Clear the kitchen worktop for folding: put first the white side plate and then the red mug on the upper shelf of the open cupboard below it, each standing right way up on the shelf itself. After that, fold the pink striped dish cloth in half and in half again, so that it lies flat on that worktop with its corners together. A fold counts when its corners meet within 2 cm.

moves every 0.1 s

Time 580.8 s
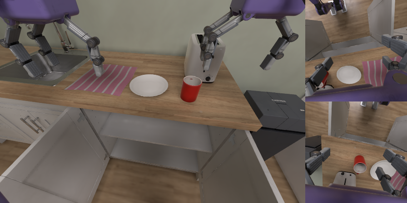C544 R550537320500600500401500517128e612491265 L453537313500600500401500517128e381500278

L500500500500500500460
L508497497496494495460
L521492492490484488460
L530487488485478484500
L533483486483475483460
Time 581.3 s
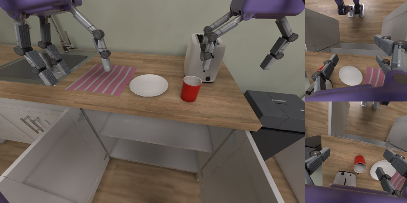C544 R550537320500600500401500517128e612491265 L463533309520597486402518490092e381500278

L534480486480474484460e500505504
L533477487478474485460e500507505
L532475489477474486460e500504502
L532472489475475488469
L531470491474475489500
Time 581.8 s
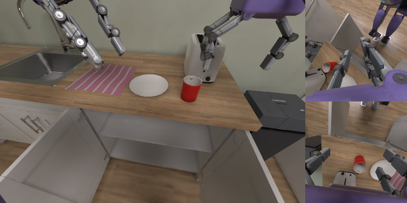C544 R550537320500600500401500517128e612491265 L481519303554577466427523435034e382501280

L529469494473476490500
L527469497471477491500
L525469500470478493500
L523469504469479494500
L522470506469479494500e499499498
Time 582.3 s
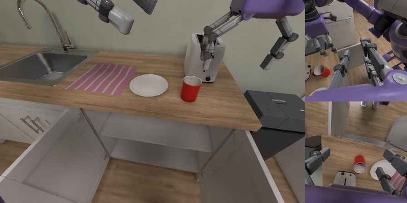C544 R550537320500600500401500517128e612491265 L495502303579547461464484408034e382502281

L520472508468480494500e498500497
L519472510468481495500e499500498
L516474513467483495500e499500498
L514476516467484495500
L512480520466484496500
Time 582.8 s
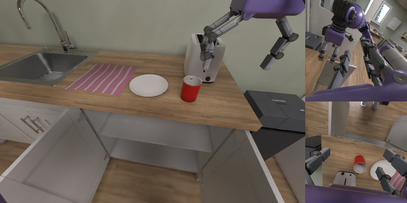C544 R550537320500600500401500517128e612491265 L505487310594517471489432428034e382501280

L510482521466485496500
L508485523466486496500
L507487524466486496500
L505490525466487495500
L503495527465488494500
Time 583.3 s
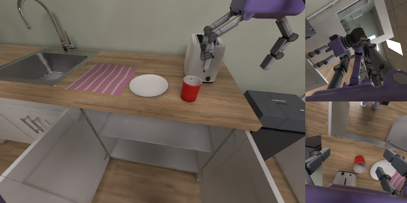C544 R550537320500600500401500517128e612491265 L509480323600496492495401484034e381502280

L500499529465489494500e498500497
L499502529465489495500
L498504528466489495500
L497509528466489494500
L495513528465490493500
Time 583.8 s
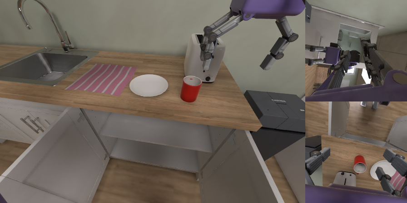C544 R550537320500600500401500517128e612491265 L508483340597488519480414548034e380503279

L494517528465490493500
L492521527466490492500
L491523525466490492500
L490527525465489492500
L488531523466489492500
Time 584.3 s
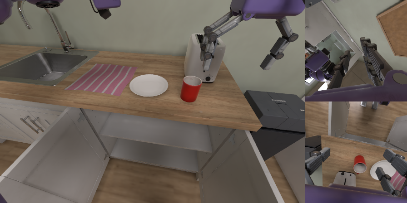C544 R550537320500600500401500517128e612491265 L503496354590496544457466584034e379504278

L487536520466489491500
L486538518466489490500
L486542517467488491500e496509500
L485542515467488491500e498508501
L484546511466488491500
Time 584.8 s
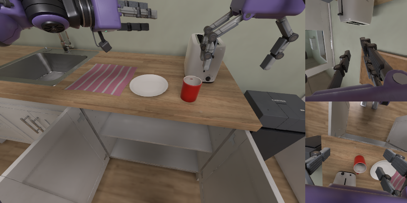C544 R550537320500600500401500517128e612491265 L494519364578515560438531572034e377508277

L482548507467487490500
L481551504468486491500
L481552502468485491500
L481553499467485491500
L480555496467485491500
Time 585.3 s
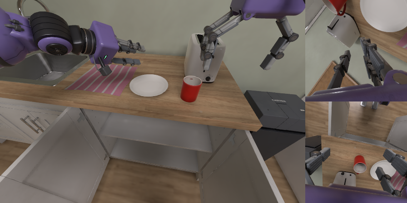C544 R550537320500600500401500517128e612491265 L484548365566541563435574519034e376511276

L479554492469484492500
L478553489470483493500
L479551487471484494500
L480548486473485494500e501499500
L486534490480489496500e501499501
